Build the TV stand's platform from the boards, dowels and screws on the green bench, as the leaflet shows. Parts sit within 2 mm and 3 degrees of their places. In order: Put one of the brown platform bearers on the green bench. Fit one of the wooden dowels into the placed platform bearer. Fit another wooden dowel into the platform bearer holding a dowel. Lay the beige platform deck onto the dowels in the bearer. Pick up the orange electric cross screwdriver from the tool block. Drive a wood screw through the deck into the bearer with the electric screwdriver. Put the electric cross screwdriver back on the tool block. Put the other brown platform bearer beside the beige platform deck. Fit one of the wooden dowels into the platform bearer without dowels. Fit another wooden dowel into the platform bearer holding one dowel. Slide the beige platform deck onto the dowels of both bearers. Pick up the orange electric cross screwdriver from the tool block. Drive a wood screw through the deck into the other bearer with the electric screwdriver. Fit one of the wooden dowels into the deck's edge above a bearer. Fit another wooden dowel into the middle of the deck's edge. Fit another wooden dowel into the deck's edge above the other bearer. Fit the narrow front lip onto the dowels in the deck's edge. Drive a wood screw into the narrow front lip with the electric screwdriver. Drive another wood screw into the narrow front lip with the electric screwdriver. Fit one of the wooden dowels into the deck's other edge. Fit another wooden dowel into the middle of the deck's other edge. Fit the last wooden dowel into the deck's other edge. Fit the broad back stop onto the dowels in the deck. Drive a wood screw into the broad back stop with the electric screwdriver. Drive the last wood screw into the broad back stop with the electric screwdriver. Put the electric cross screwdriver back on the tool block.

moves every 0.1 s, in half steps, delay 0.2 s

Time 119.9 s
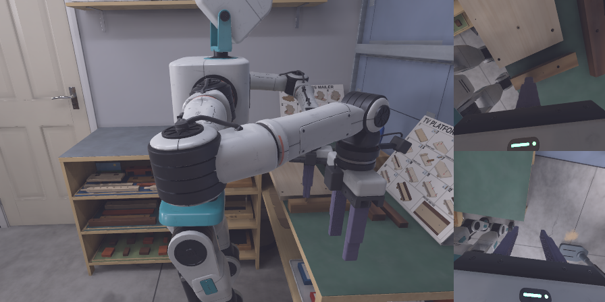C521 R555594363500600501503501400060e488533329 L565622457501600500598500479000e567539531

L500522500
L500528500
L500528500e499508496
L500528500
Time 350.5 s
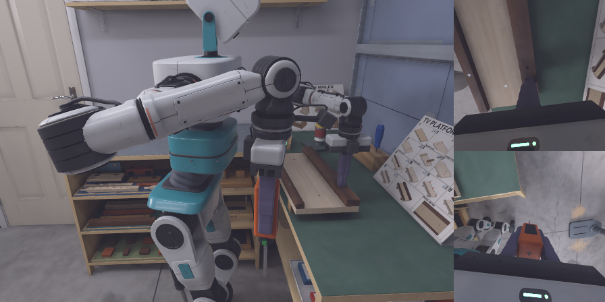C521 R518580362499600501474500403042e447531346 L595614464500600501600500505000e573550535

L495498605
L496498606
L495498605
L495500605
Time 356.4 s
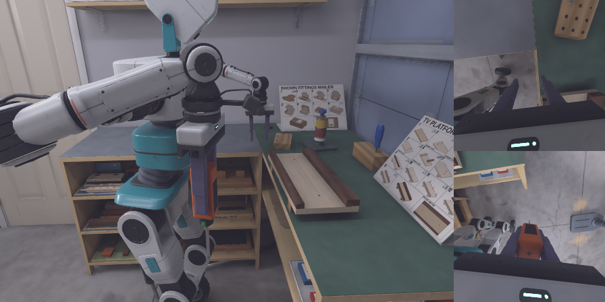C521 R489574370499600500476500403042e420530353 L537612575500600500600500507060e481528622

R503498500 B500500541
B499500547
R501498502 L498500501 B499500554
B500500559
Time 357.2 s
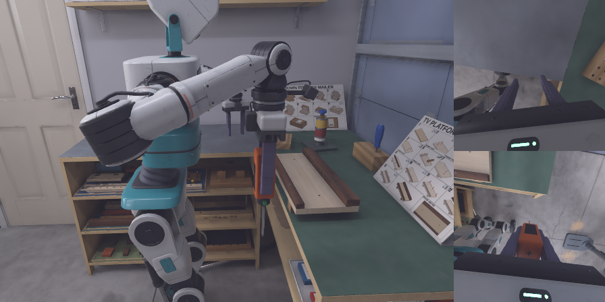C521 R522574390498600500505500400042e458530352 L507612599500600500593500535060e443528628

B500500580
B500500581
B500500582
B500500583
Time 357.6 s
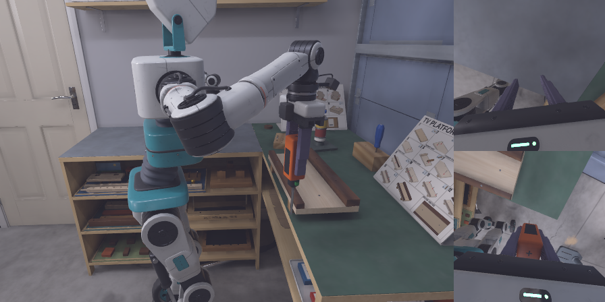C521 R543574412498600500528500404042e490530360 L480612612500600500583500556060e411528625

B500500583
B500500582
B500500580
B500500577
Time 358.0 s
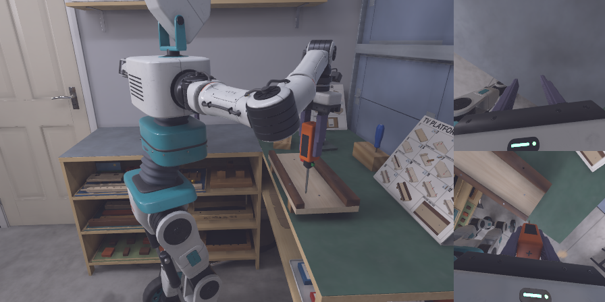C521 R559574440499600499552500414042e521530377 L448612618500600500566500575060e378528613

B500500574
B500500570
B500500565
B500500560
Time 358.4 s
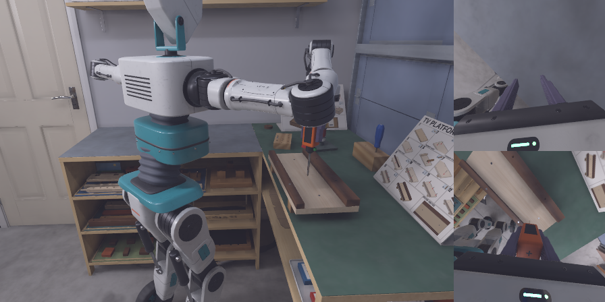C521 R568574469499600499570500429042e545530399 L418612616500600500547500589060e351528595

B500500555
B500500549
B500500542
R500498497 L501500502 B500500534
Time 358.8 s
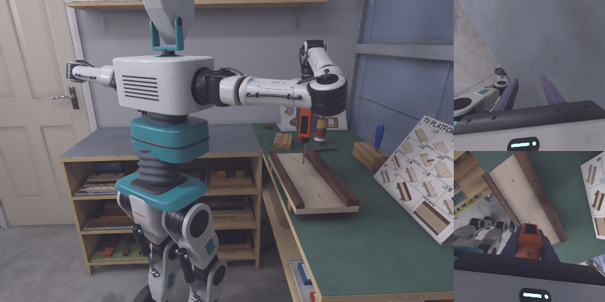C521 R569574492499600499582500442042e560530420 L396612610500600500530500595060e333528576

B500500527
B500500520
B500500512
L503500500 B502500504
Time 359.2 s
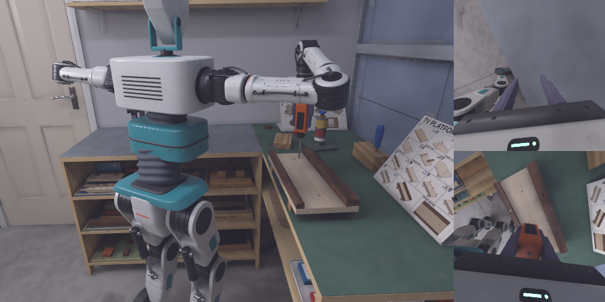C521 R569574504499600499587500450042e567530433 L384612605500600500521500598060e324528564

B510500500
B525500500
L500502503 B540500500
B550500500
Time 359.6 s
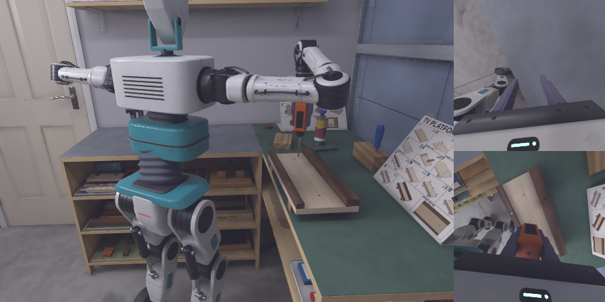C521 R569574508500600499587500452042e569530437 L384611606500600501519499598060e324528564

R501500502 B553500501
B550500501
B539500500
B524500500
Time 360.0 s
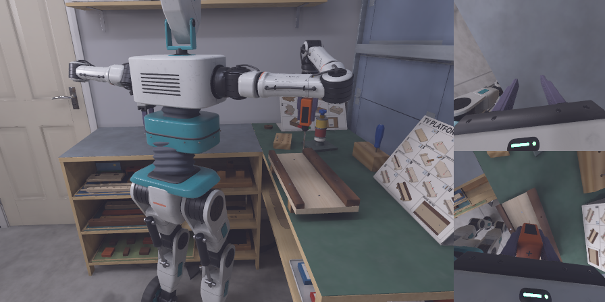C521 R580574528499600499588500452042e578530454 L394612626500600500519500598060e333528581

hold
hold
hold
hold
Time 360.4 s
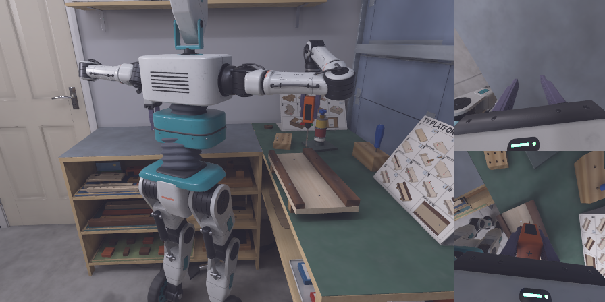C521 R584574536499600498588500452042e584530465 L399612634500600500519500598060e339528592

hold
hold
hold
R496502517
R493508538
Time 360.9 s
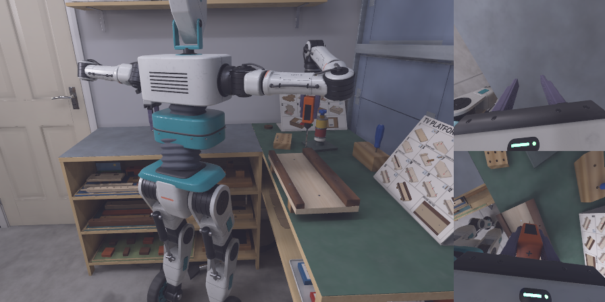C521 R584574535499600499588500452042e583530464 L398612633500600500519500598060e338528591

R490514564
R485518584
R483518597
R482516602
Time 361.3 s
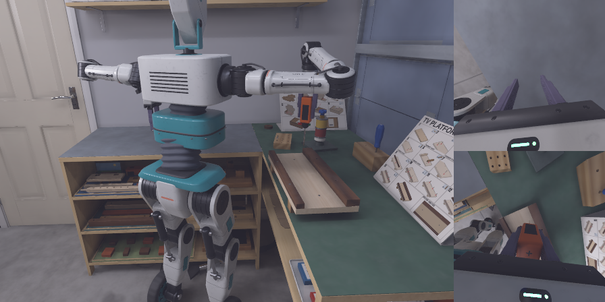C521 R582576543499600499588500452042e587530472 L398612633500600500519500598060e338528591

R479514605
R481510606
R482504605e499496603
R482502605e494494600
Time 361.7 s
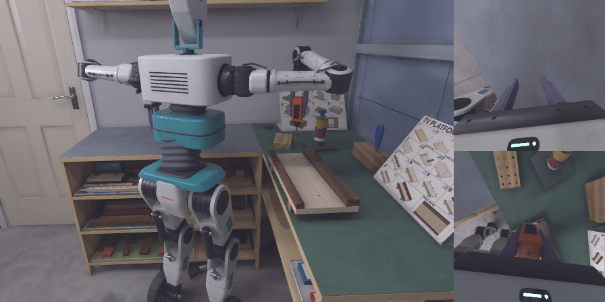C521 R578580565499600498588500452042e592531494 L398612633500600500519500598060e338528591

R482502605e485496602
R481506606e479496598
R482506608
R482508605
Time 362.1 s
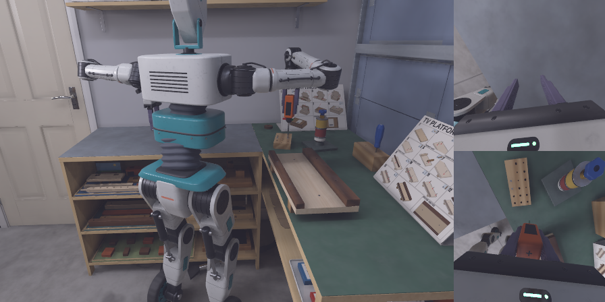C521 R574582588499600498588500452042e591531518 L398612633500600500519500598060e338528591

R484510598
R486512588
R489510570
R494506545
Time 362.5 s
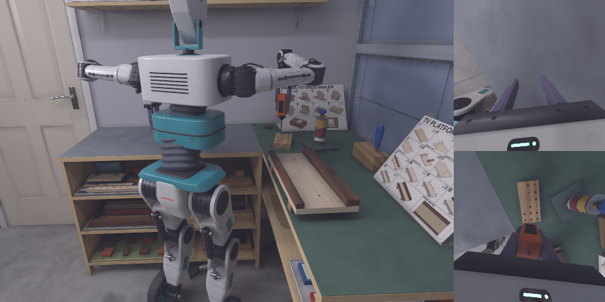C521 R570585610499600498588500452042e583530539 L398612633500600500519500598060e338528591

R498500523
hold
hold
hold
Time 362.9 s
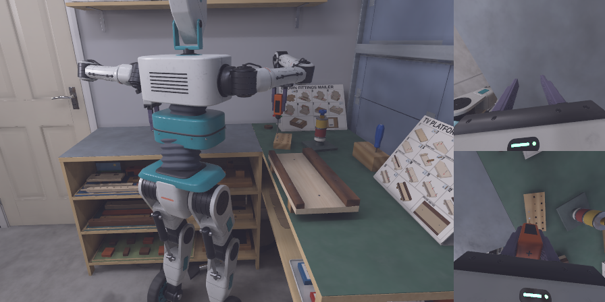C521 R568587621499600498588500452042e577530548 L398612633500600500519500598060e338528591

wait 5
R499498498
hold
hold
hold
R501510502
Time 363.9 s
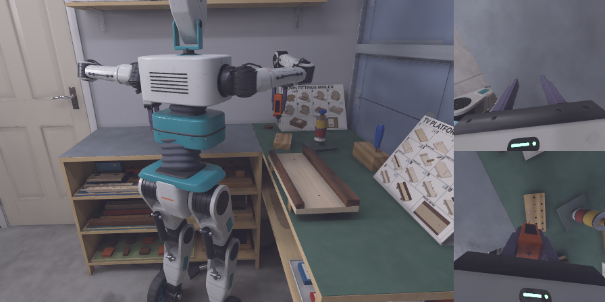C521 R568587621499600499588500452042e577530548 L398612633500600500519500598060e338528591

R504520505
R503522503
R500514500
R498510501
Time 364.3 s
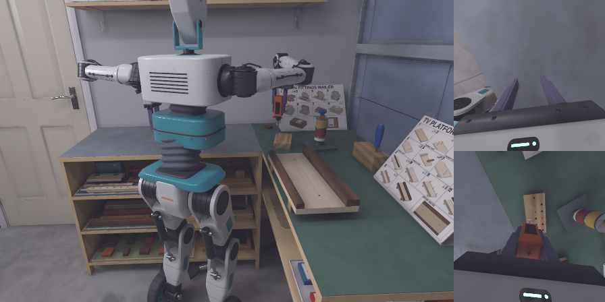C521 R569590621499600499588500452042e577531548 L398612633500600500519500598060e338528591

R498506501
R500508500
R500510500
R500512497
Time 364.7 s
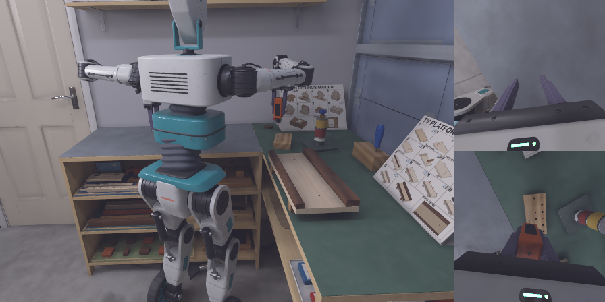C521 R569592622499600499588500452042e577533548 L398612633500600500519500598060e338528591

hold
hold
hold
hold
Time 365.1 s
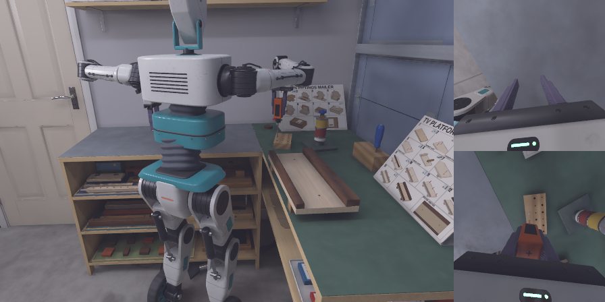C521 R569592622499600499588500452042e577533548 L398612633500600500519500598060e338528591

hold
hold
hold
R502498499
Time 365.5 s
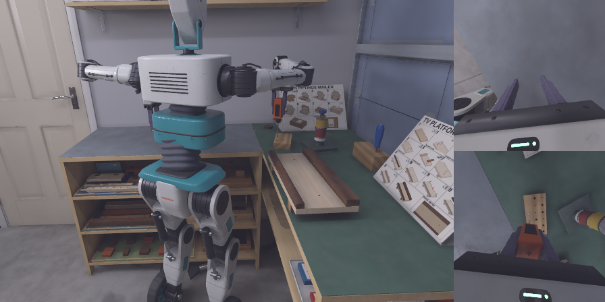C521 R569592622499600499588500452042e577533548 L398612633500600500519500598060e338528591

R502486499
R500474500
R498466501
R498466501
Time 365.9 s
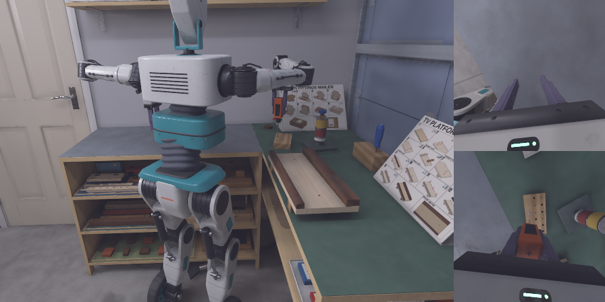C521 R569591621499600499588500452042e577533548 L398612633500600500519500598060e338529591

R500466500
R500458500
R500450494
R507456468
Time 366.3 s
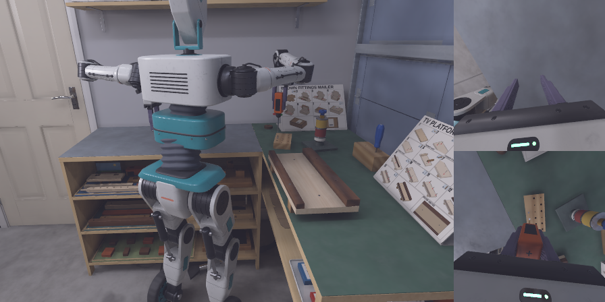C521 R569584622499600499588500452042e577529549 L398612633500600500519500598060e338528591

R517466440
R525476418e544488428
R525486407e545484411
R524494403e541494404
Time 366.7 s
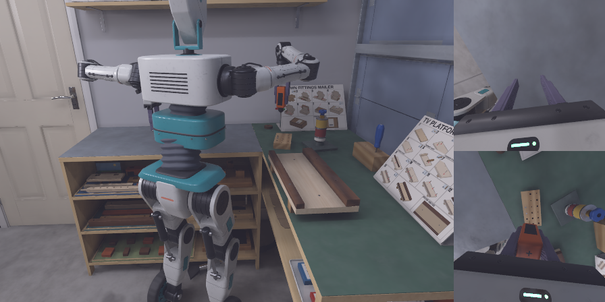C521 R571575613500600499588500452042e580526543 L398612633500600500519500598060e338528591

R524502403e532504412
R524508408
R523510419
R516506439
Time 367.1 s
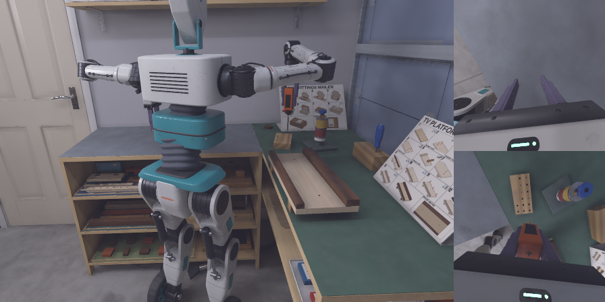C521 R577575592500600500588500452042e589525523 L398612633500600500519500598060e338528591

R510506460
R504502480
hold
R500498500
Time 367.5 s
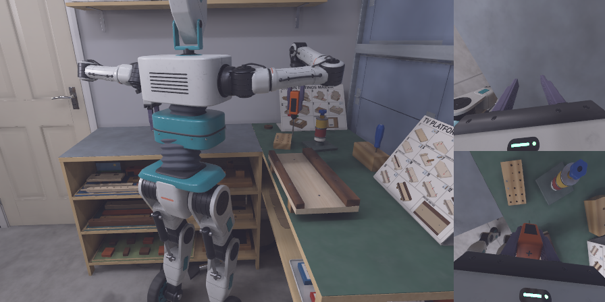C521 R580577580499600499588500452042e592527510 L398612633500600500519500598060e338529591

hold
B498500500
B491500500
B482500500
B478500500
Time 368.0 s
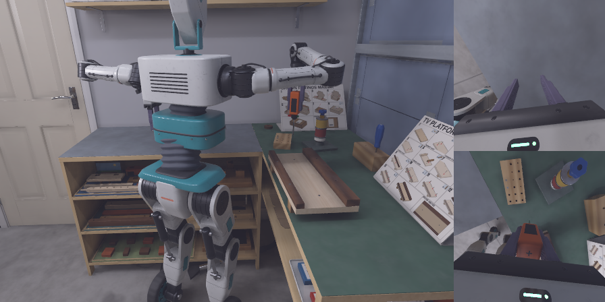C521 R580577580499600499588500452042e592527509 L398612633500600500519500598060e338529591

B484500500
hold
hold
hold
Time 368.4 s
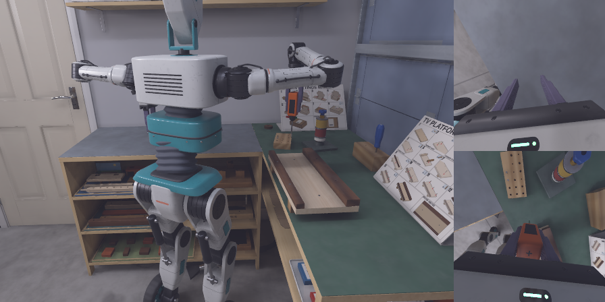C521 R576576573500600499588500452042e589527502 L394611626500600500519500598060e335529584

hold
hold
hold
R503492482
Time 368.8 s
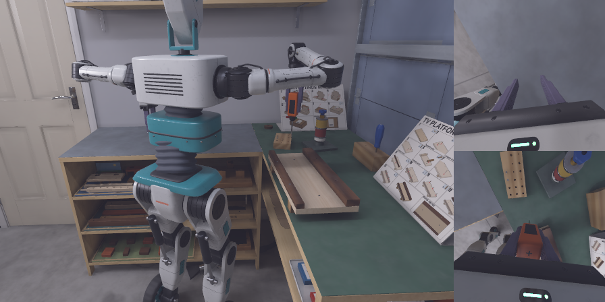C521 R576577574499600499588500452042e589527502 L395612626500600500519500598060e335529584

R507486459
R511478433
R515472413
R517472401
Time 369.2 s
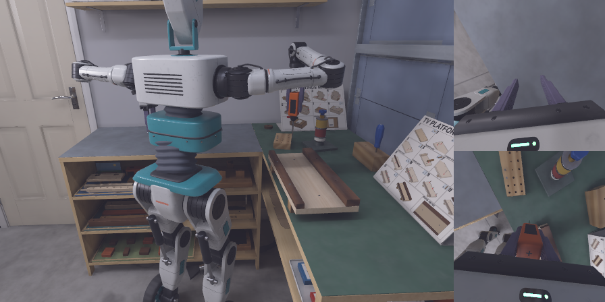C521 R577576569500600499588500452042e589527498 L395612627500600500519500598060e335529584

R518474395
R517476391
R518480389
R518486389
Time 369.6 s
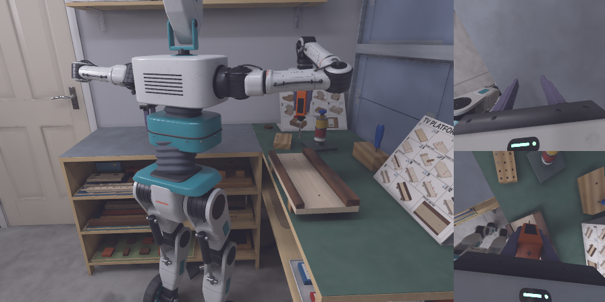C521 R581570549500600500588500452042e587528479 L395612626500600500519500598060e335529584

R518490389
R518494389
R520500391e441508411
R520502391e429492411 Le503496500
